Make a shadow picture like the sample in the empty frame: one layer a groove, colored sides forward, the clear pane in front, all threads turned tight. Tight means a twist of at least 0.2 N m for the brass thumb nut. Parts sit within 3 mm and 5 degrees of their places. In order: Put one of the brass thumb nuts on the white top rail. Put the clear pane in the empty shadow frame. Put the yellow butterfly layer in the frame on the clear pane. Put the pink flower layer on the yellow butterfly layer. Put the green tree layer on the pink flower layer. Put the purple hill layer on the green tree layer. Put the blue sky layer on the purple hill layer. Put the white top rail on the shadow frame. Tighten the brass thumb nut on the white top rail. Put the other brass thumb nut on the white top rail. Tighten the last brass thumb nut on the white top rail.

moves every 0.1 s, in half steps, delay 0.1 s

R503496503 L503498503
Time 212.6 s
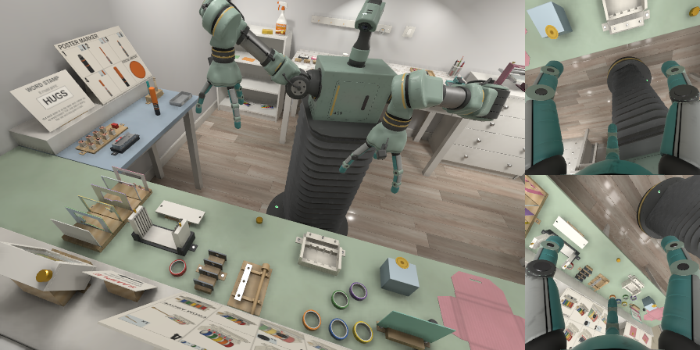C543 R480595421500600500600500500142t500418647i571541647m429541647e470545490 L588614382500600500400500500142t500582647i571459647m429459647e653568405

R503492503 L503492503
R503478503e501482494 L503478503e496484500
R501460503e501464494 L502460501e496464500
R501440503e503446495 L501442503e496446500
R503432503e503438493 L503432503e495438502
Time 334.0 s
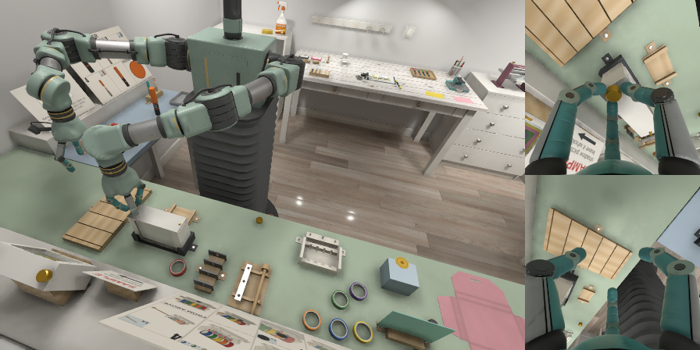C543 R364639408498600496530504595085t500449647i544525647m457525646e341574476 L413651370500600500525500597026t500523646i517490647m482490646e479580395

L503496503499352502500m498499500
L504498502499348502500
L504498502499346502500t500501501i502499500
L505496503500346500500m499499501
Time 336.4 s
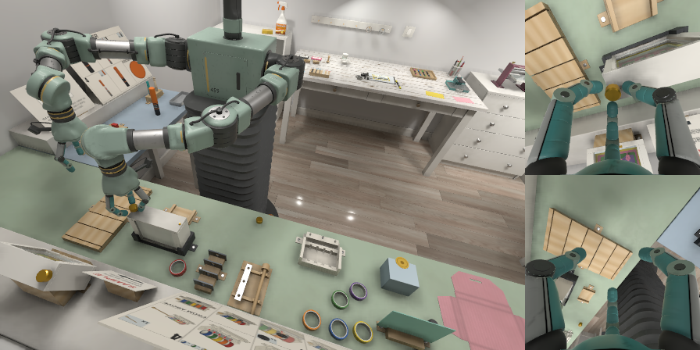C543 R364639408498600497530504595085t500449647i544525647m457525646e341574476 L413651370500600500599500511033t500525646i521488647m479488647e480592395

L505498503498416499500
hold
hold
hold
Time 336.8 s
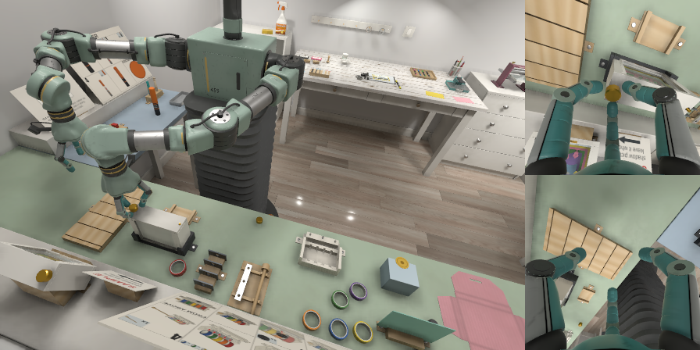C543 R364639408498600497530504595085t500449647i544525647m457525646e341574476 L414651370501600500584500555033t500525646i521488647m479488647e480593395

hold
L504496502499506502500t500496501i496503500m504503500
L505496503501516503500i495503500m505503500
L505496503501542503500t500495500m505503500
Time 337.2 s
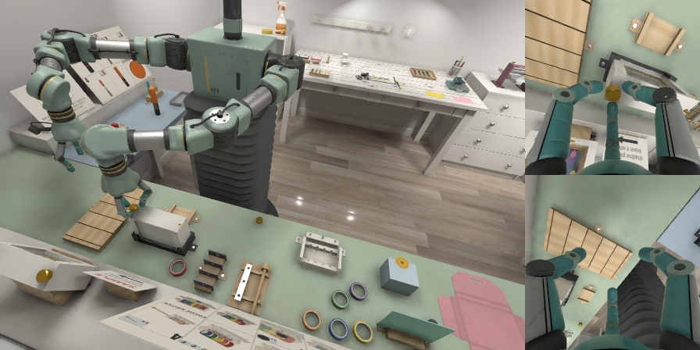C543 R364639408498600496530504595085t500449647i544525647m457525646e341574476 L414651370500600500584500554030t500523647i520489647m480489647e480593395

L505496503500570500500t500494499i495503499m505503499
L504496502500604500500t500494499i495503499m505503499
L504496502500628500500t500498499i497502498m503502498
L504496502500644500500t500495497i492506496m508504496
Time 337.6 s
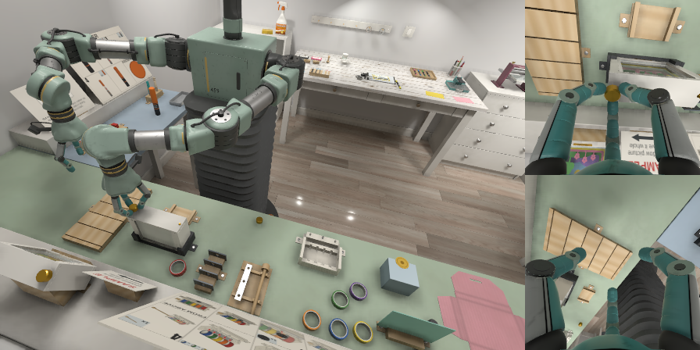C543 R364639408498600497530504595085t500449647i544525647m457525646e341574476 L414651370500600500599500517021t500519647i516490647m484491647e481591394

L504498502500650500500t500490495i487509493m514506493
L504496502500652500500t500489494i486509492m515507492e490490507
L504496502500652500500t500489495
L505496503499652502500
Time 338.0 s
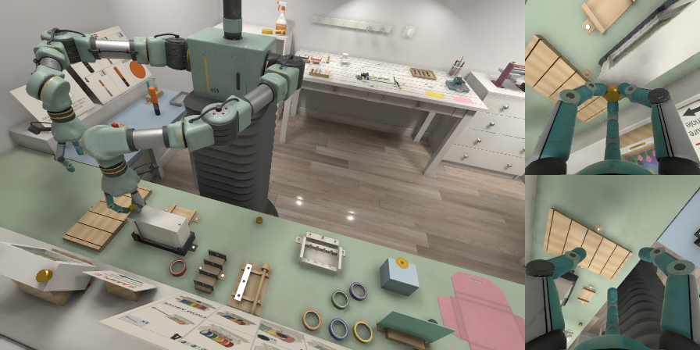C543 R364639408498600497530504595085t500449647i544525647m457525646e341574476 L414651370500600500579500439019t500518646i515490646m485492646e481589394

L505496503499652502500i487509493
L505496503499654502500
L504496502498654499500
L504496502498654499500
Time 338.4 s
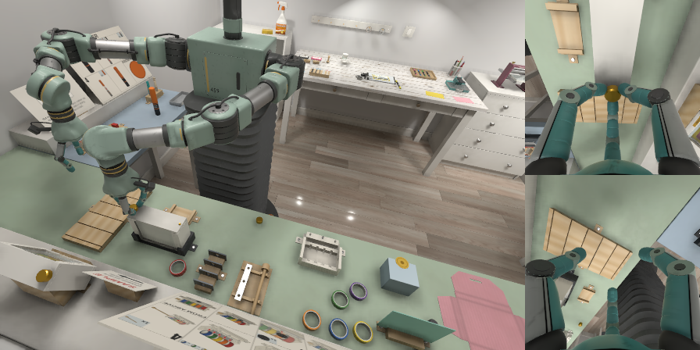C543 R364639408498600497530504595085t500449647i544525647m457525646e341574476 L414651370500600500507500400019t500518646i515490646m485492646e481587394

L504496502500652500500
L504496502500652500500
L504496502500652500500
L503496503500654500500
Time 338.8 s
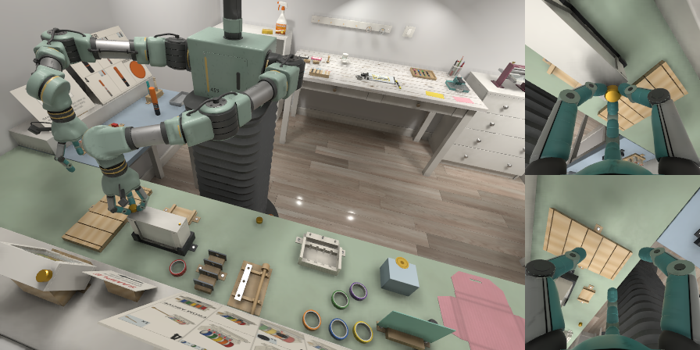C543 R364639408498600497530504595085t500449647i544525647m457525646e341574476 L414651370500600500430500429019t500518646i515490646m485492646e480584394

L503496503500654500500t500490496i488510493m514506493
L503496503499654502500
L503496503499652502500
Re501502494 L505496503500652500500e494502504
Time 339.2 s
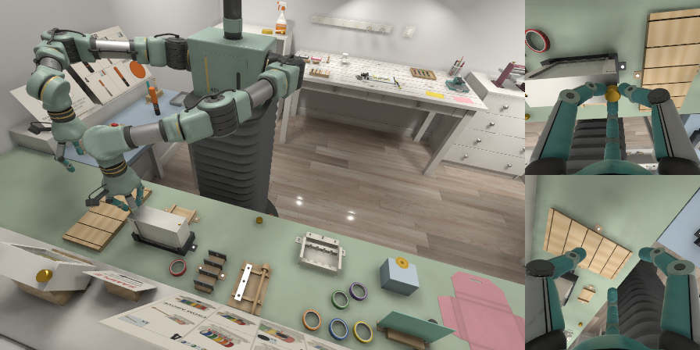C543 R364639408498600497530504595085t500449647i544525647m457525646e341574476 L414651370500600500400500506019t500518646i515491646m485491646e480582394

L505496504500652500500
L503496503500654500500
L503496503500654500500
L503496503500654500500
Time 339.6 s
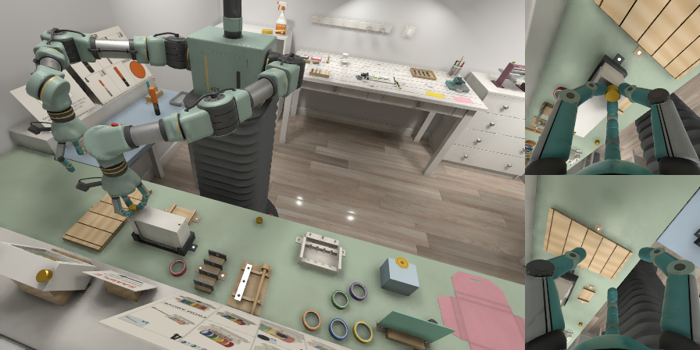C543 R364639408498600497530504595085t500449647i544525647m457525646e341574476 L414651370500600500438500578019t500518646i515491647m485491646e480581394

L503496503500652500500
L504496502500652500500
L504496502500646500500
L504496502500606500500
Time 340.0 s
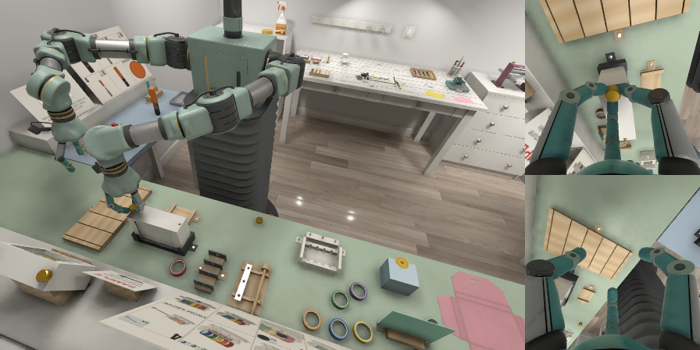C543 R364639408498600497530504595085t500449647i544525647m457525646e341574476 L414652370500600500517500598019t500518646i515491646m485491646e480580394

L505496504500560500500
L505496504500524500500
hold
hold
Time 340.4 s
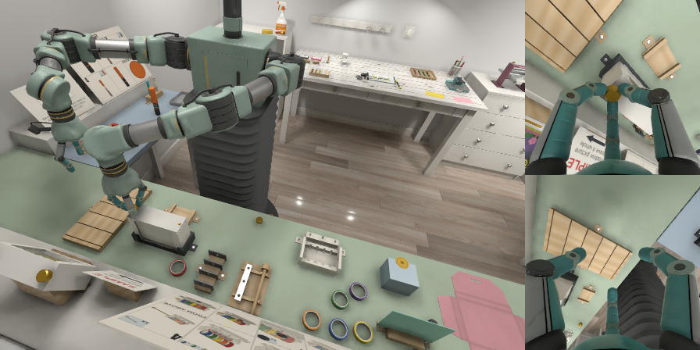C543 R364639408498600497530504595085t500449647i544525647m457525646e341574476 L414652370500600500551500586019t500518646i515491646m485492646e480579394

hold
L504496502500498500500t500495498i493505497m507503497
L504496502500492500500t500501500i499500500m501500500
L503496503500468500500t500502500i501499500m499499500
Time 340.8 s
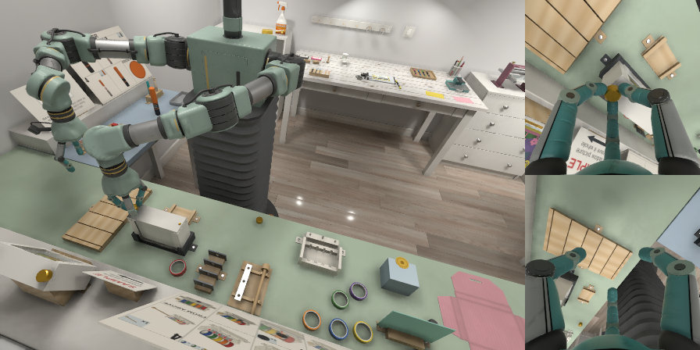C543 R364639408498600497530504595085t500449647i544525647m457525646e341574476 L414651370500600500551500586021t500519647i516491647m485491647e479579394

L505496504500440500500t500502500i502499500m498499500
L505498504500404500500t500503500i503498500m497498500
L505498503500376500500t500504500i504497500m496498500
L505498503499358502500t500503500i504498500m496498500
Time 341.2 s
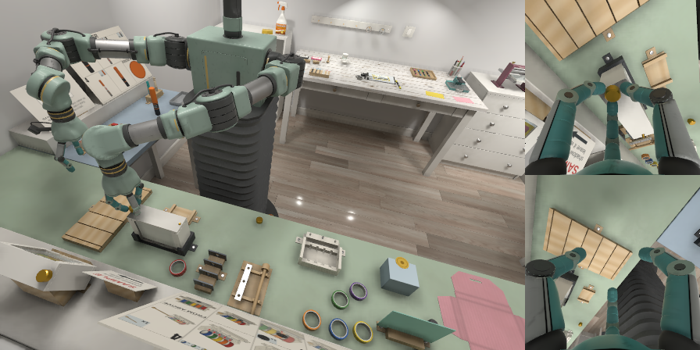C543 R364639408498600497530504595085t500449647i544525647m457525646e341574476 L414651370500600500509500600028t500523647i519489647m481489647e479580394

L504498502499350502500e497518501
L504496502499346502500
L504498502500344500500
L505494503500344500500
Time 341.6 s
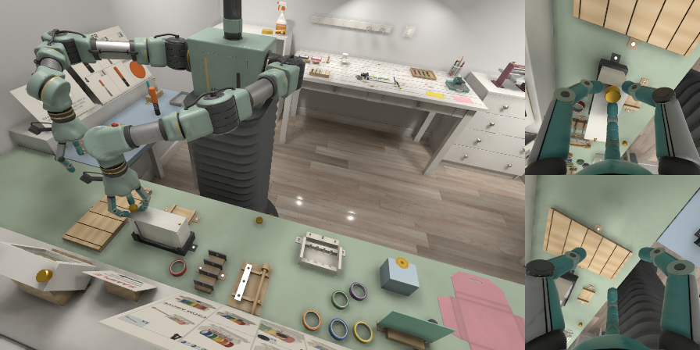C543 R364639408498600497530504595085t500449647i544525647m457525646e341575476 L414652370500600500432500573033t500524647i521488647m479488647e480582394

L504496502500346500500
L505498504500346500500
L505498504500346500500
L505496504500344500500e493520506
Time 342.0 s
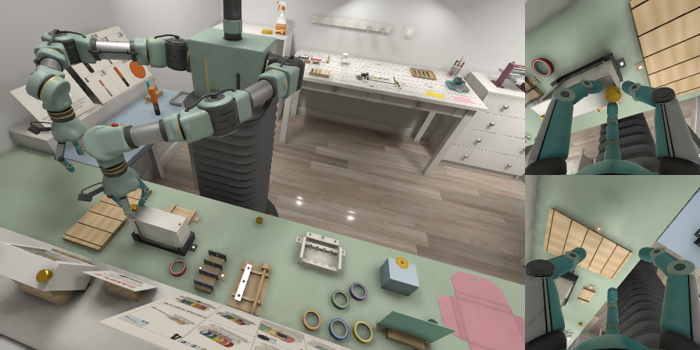C543 R364639408498600496530504595085t500449647i544525647m457525646e341575476 L414651370500600500400500497033t500524647i521488647m479488647e480583394

L503496503500344500500
L504498502500344500500
L504500502500346500500
L505500504500346500500
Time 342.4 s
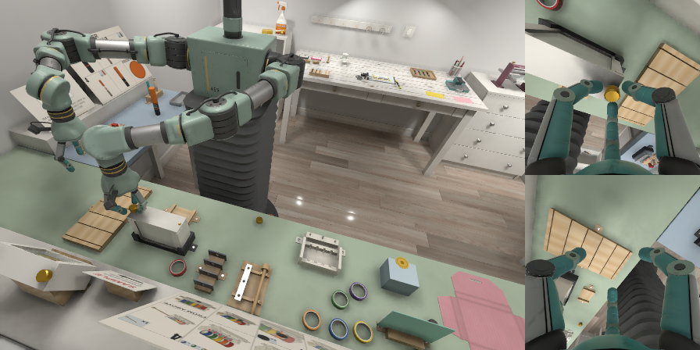C543 R364639408498600497530504595085t500449647i544525647m457525646e341574476 L414652370500600500437500422033t500524647i521488647m479488647e480585394

L504496502500346500500
L505496503500346500500
L505496503500346500500
L505498504500344500500
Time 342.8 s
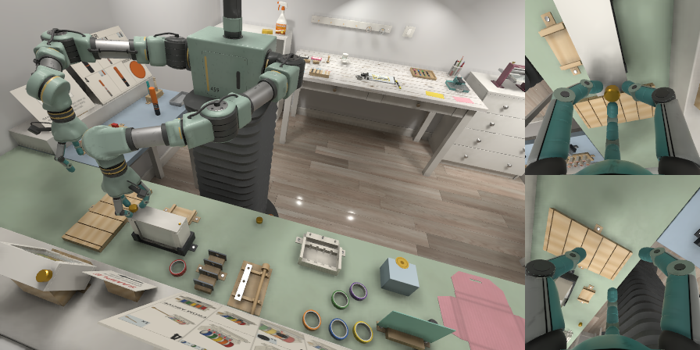C543 R364639408498600497530504595085t500449647i544525647m457525646e341574476 L414651370500600500517500402033t500524647i521488647m479488647e481587394

L503496503500344500500
L503496503500344500500
L504496502500346500500e494524508
L505498503500346500500
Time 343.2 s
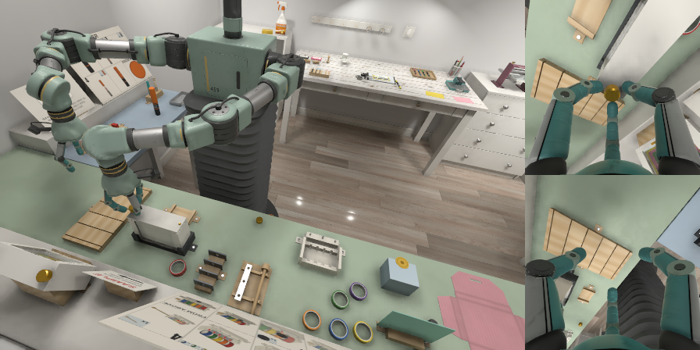C543 R364639408498600496530504595085t500449647i544525647m457525646e341574476 L414651370500600500586500449033t500524647i521488647m479488647e481589394

L505498503500346500500
L504496502500344500500
L504498502500352500500
L503498503500392500500
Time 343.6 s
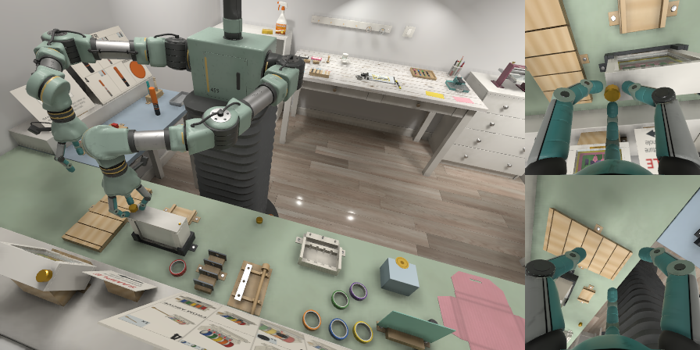C543 R364639408498600497530504595085t500449647i544525647m457525646e341574476 L414651370500600500595500531033t500524647i521488647m479488647e481593394

hold
hold
hold
hold
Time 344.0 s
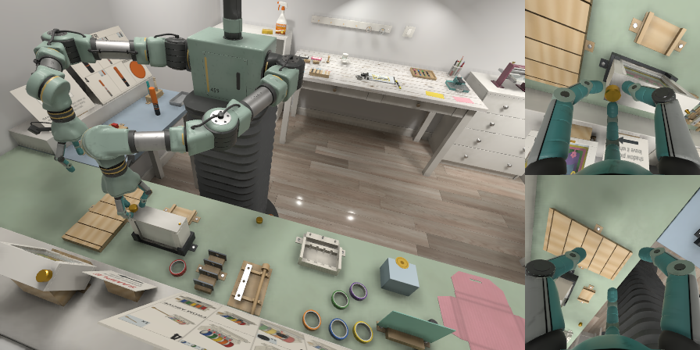C543 R364639408498600497530504595085t500449647i544525647m457525646e341574476 L414651370500600500584500555033t500524647i521488647m479488647e480594395

hold
L505496503500506500500t500495500i495503500m505503500
L505496503500516500500
L506496501500540500500t500495500i495503500m505503500
L505496503500570500500t500495500i495503500m505503500
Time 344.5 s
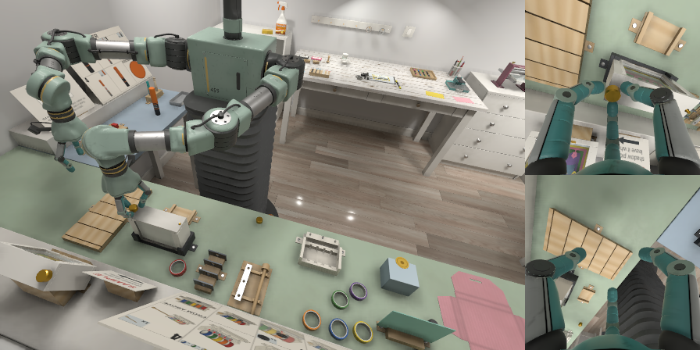C543 R364639408498600497530504595085t500449647i544525647m457525646e341574476 L414651370500600500586500551025t500520647i518490647m482490647e481593394

L505496503500604500500t500495500i497502500m505503500
L504498502499628502500t500498499i496503498m504502498
L504498502499642502500t500495497i491506495m509504495
L504498502500650500500t500492496i488509493m512506493
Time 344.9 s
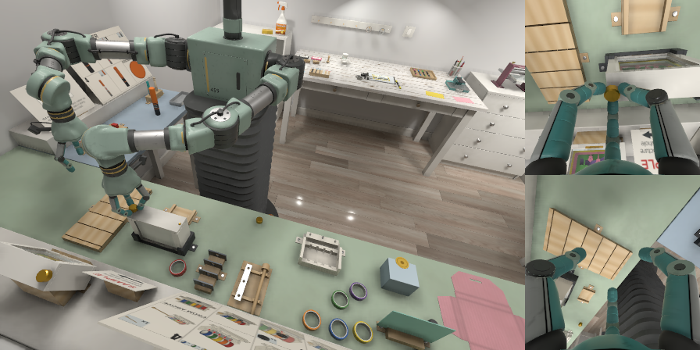C543 R364639408498600497530504595085t500449647i544525647m457525646e341574476 L414651370500600500600500497021t500519647i516490648m484491648e481591394

L505496503498652499500t500491495i488509493m513506493
L505496503498652499500t500490495i487509492m514506492
L505496503500652500500i486510492
L505496503500652500500i487510492
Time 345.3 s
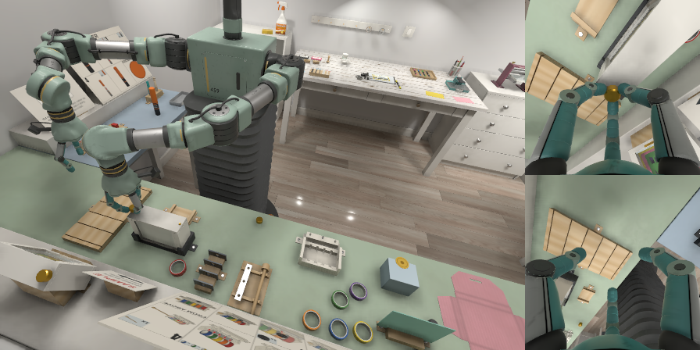C543 R364639408498600497530504595085t500449647i544525647m457525646e341574476 L414652370500600500565500424019t500518646i515490647m484492646e481588394

L504496502500654500500
L504496502500654500500
L504496502500654500500e492496507
L504496502500652500500
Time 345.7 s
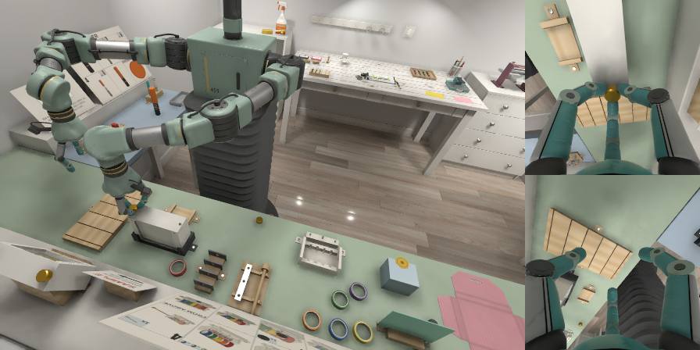C543 R364639408498600497530504595085t500449647i544525647m457525646e341574476 L414652370500600500486500401019t500518646i515491647m484492646e481585394

L504496502500652500500
L505496503500652500500
L505496503499654502500
L505496504500654500500
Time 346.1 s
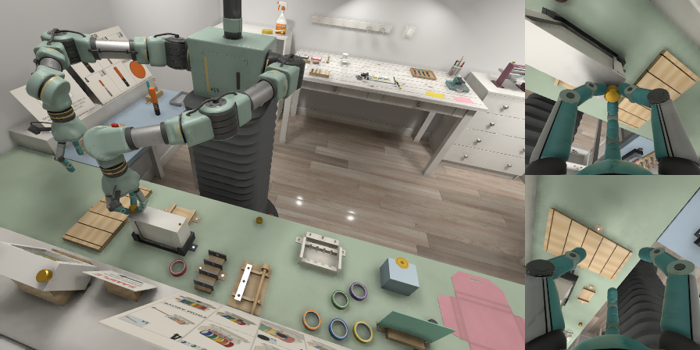C543 R364639408498600497530504595085t500449647i544525647m457525646e341574476 L414652370500600500417500445019t500518646i515491647m484492646e481584394

L504496502500654500500
L503496503500652500500
L504496502500652500500
L503496503500652500500
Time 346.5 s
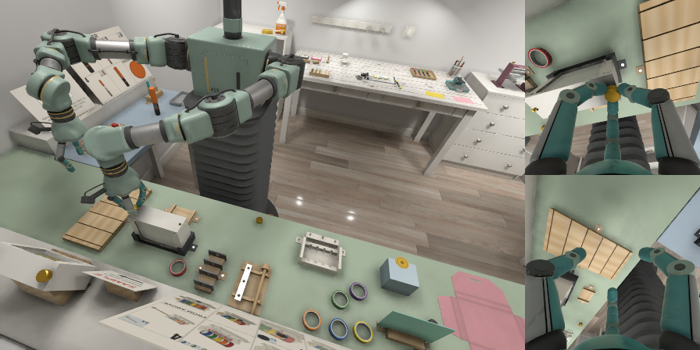C543 R364639408498600497530504595085t500449647i544525647m457525646e341574476 L414652370500600500403500526019t500518646i515491647m485492646e480582394

L505496504500654500500
L504496502500654500500
L505496503500654500500
L505496503500652500500
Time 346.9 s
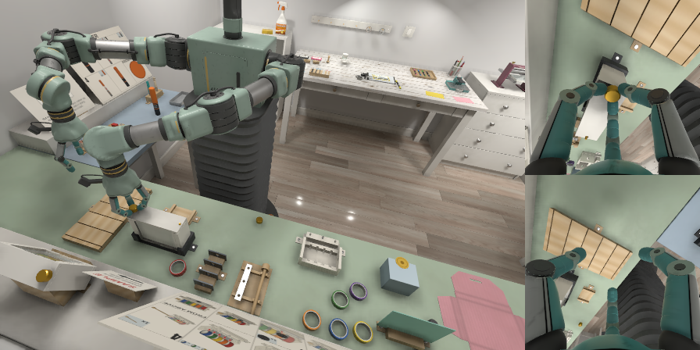C543 R364639408498600497530504595085t500449647i544525647m457525646e341574476 L414652370500600500456500590019t500518646i515491646m485492646e480580394

L505496503500652500500
L505496503500644500500
L503496503500606500500
L504496502500560500500
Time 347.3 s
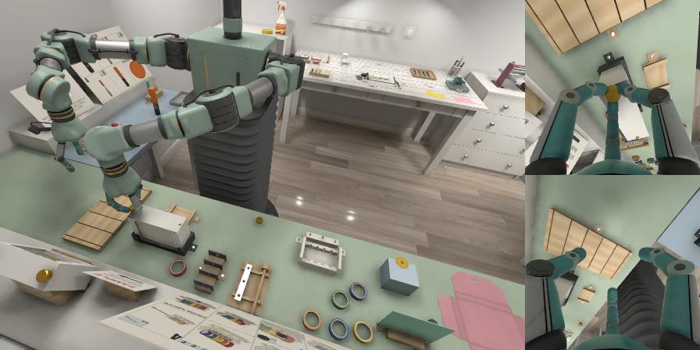C543 R364639408498600497530504595085t500449647i544525647m457525646e341574476 L414652370500600500535500594019t500518646i515491647m485492646e480579394

Lt500491496i489509494m512504495
L505496503500508500500t500493497i492508495m510503496
hold
Li491508495
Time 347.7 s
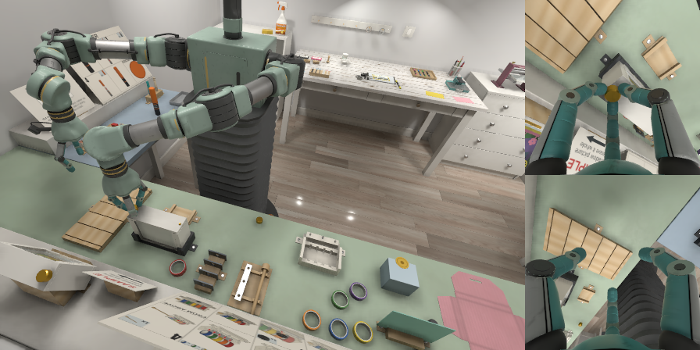C543 R364639408498600497530504595085t500449647i544525647m457525646e341574476 L414652370500600500551500586020t500518646i516491647m485491646e480579394

Lm509504496
L503496503500498500500t500496498i495504497m504502498
L503496503500496500500t500499500i499500500m500501500
L503496503500482500500t500501500i501499500m499499500e493514506
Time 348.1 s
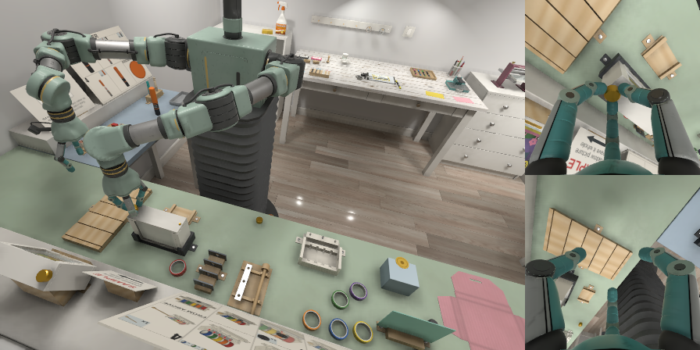C543 R364639408498600497530504595085t500449647i544525647m457525646e341574476 L414652370500600500551500586021t500519646i517491647m485491646e480579394

L503496503500456500500t500503500i502499500m498498500
L505498503500422500500t500504500i503498500m497498500
L505498503500388500500t500504500i504498500
L505498503500366500500m497499500
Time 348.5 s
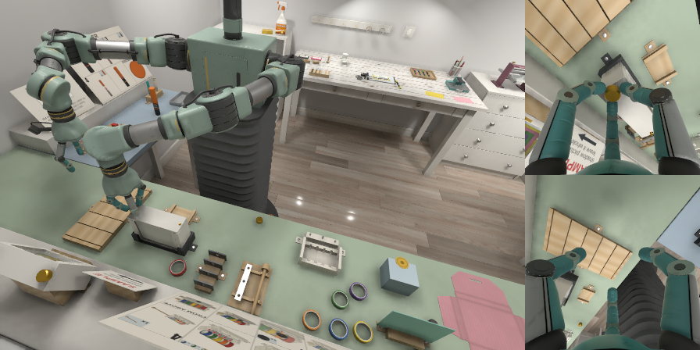C543 R364639408498600497530504595085t500449647i544525647m457525646e341574476 L414652370500600500526500596027t500522646i519490647m482489647e480580394

L505498504499352502500m498499500
L505498504499348502500i501499500m498499500
L503496503500346500500
L504496502500346500500
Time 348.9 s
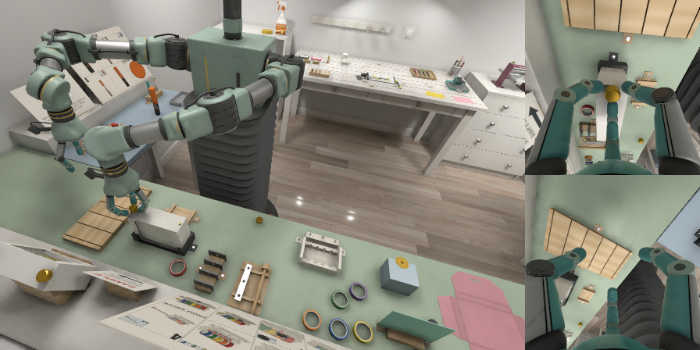C543 R364639408498600497530504595085t500449647i544525647m457525646e341574476 L414652370500600500449500586032t500524647i521488647m479488647e480581394

L503496503500346500500
L504498502500346500500
Re501502494 L504498502500346500500e497520503
L505498503500344500500
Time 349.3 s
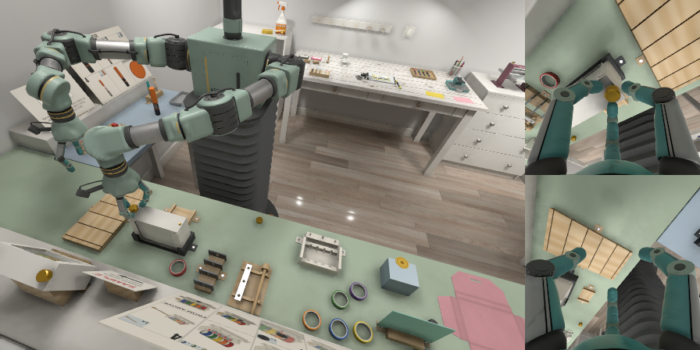C543 R364639408498600497530504595085t500449647i544525647m457525646e341574476 L414652370500600500402500518032t500524647i521488647m479488647e480582394

L505498503500344500500
L505496504500344500500
L503496503500346500500
L503496503500346500500
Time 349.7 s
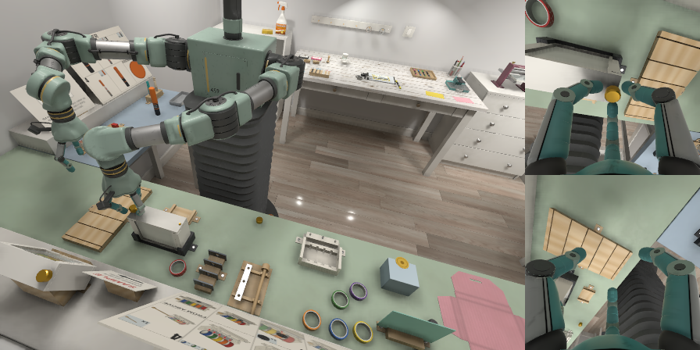C543 R364639408498600497530504595085t500449647i544525647m457525646e341574476 L414652370500600500422500437032t500524647i521488647m479488647e481585394

L504498502500346500500
L505498503500346500500
L505498503500346500500
L505496503500344500500e493524506
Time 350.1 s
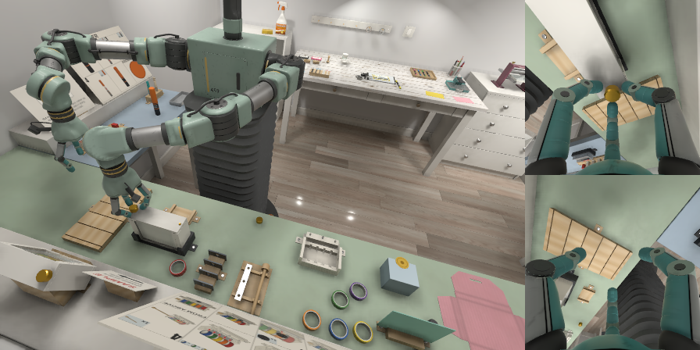C543 R364639408498600497530504595085t500449647i544525647m457525646e341574476 L414652370500600500496500400032t500524647i521488647m479488647e481586393

L503496503500344500500
L503498503500344500500
L504498502500346500500
L505498503500346500500
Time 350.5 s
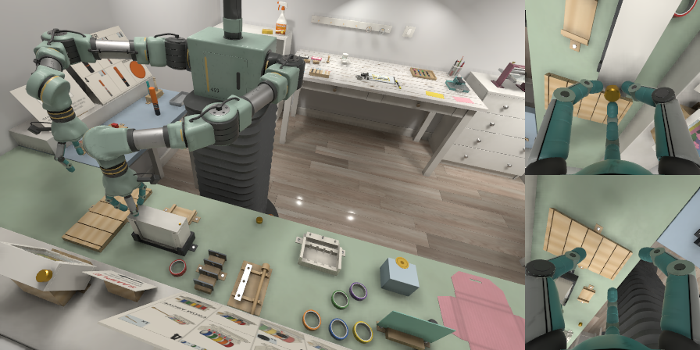C543 R364639408498600497530504595085t500449647i544525647m457525646e341574476 L414652370500600500573500432033t500524647i521488647m479488647e481590394

L505496503500346500500
L505496503500346500500
L503496503500346500500
L503498503500370500500
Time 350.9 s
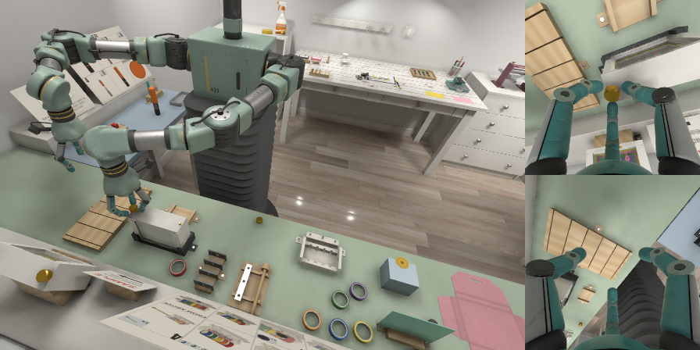C543 R364639408498600497530504595085t500449647i544525647m457525646e341574476 L414652370500600500599500511033t500524647i521488647m479488647e481592394

L503498503500416500500
hold
hold
hold
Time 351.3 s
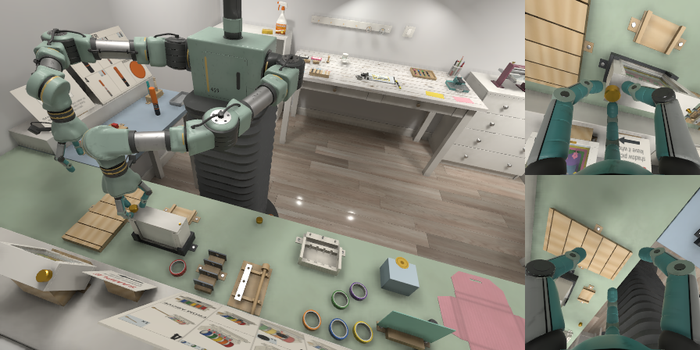C543 R364639408498600497530504595085t500449647i544525647m457525646e341574476 L414652370500600500584500555033t500524647i521488647m479488647e481593394

hold
L504496502500506500500t500496500i495502500m504502500
L504496502500516500500t500495500i495503500m504503500
L504496502499542502500t500495500i495503500m504503500
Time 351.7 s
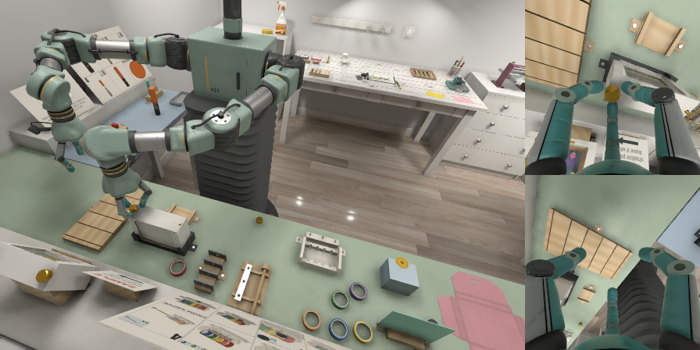C543 R364639408498600497530504595085t500449647i544525647m457525646e341574476 L414652370500600500585500553027t500521647i519489647m481489647e481593394

L504496502499570502500t500495500i495503500m505503500
L504496502497604501500t500499500i495503500m505502500
L504496502498628499500t500499499i498502499m502501499
L504496502498644499500t500495497i493505495m507503496
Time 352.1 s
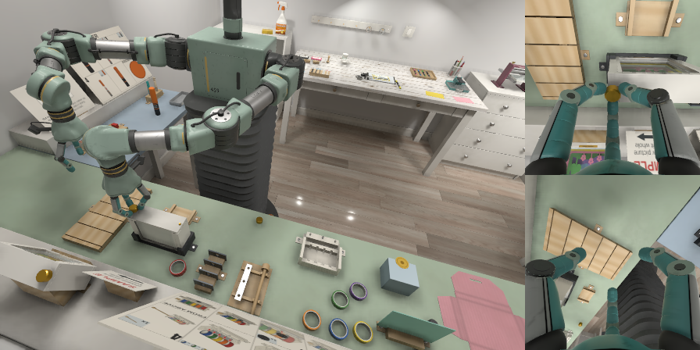C543 R364639408498600497530504595085t500449647i544525647m457525646e341574476 L414652370500600500600500507022t500520647i516490648m483491648e481591394

L505498503500650500500t500490495i488508492m511506493
L505496503500652500500t500488495i486510492m514507493
L505496503500652500500
L505496503500652500500e491492505
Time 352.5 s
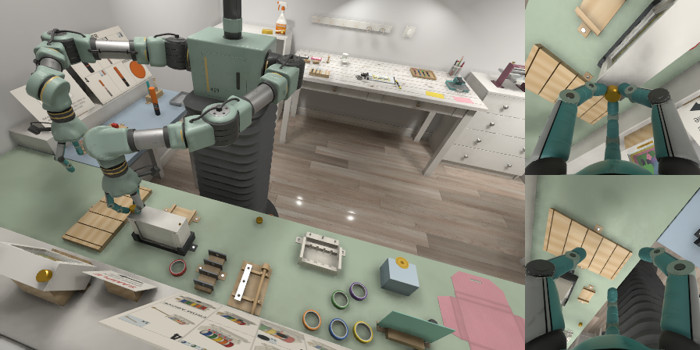C543 R364639408498600497530504595085t500449647i544525647m457525646e341574476 L414652370500600500572500431020t500518646i515491647m484492646e481588393

L504496502500652500500
L504496502500654500500m513507493
L504496502498654499500
L504496502500654500500
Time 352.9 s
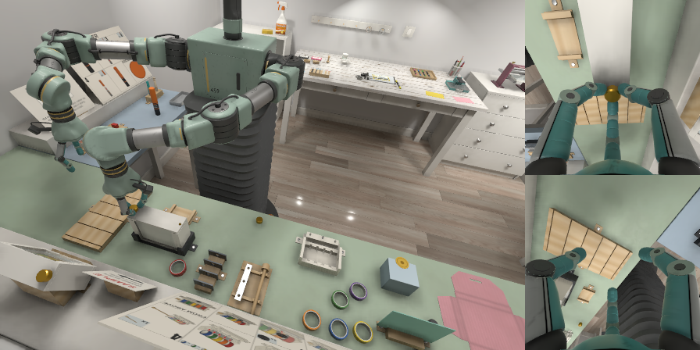C543 R364639408498600497530504595085t500449647i544525647m457525646e341574476 L414652370500600500496500400019t500518646i515490647m484492646e481587394

L504496502500652500500
L504496502500652500500
L505496504500652500500
L505496504500654500500i488511492
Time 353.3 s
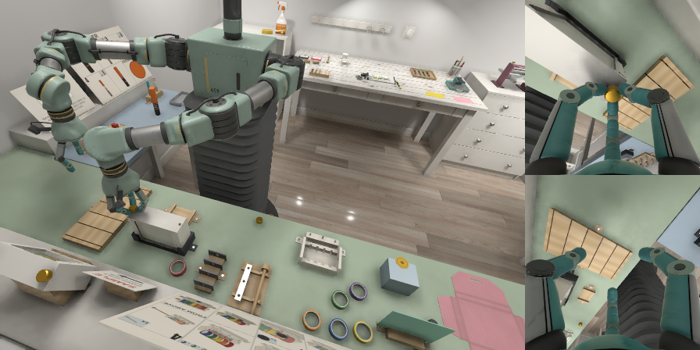C543 R364639408498600496530504595085t500449647i544525647m457525646e341574476 L414652370500600500423500437019t500518646i515490647m484492646e480584394

L505496504500654500500
L504496502499654502500
L504496502499654502500
L504496502500654500500
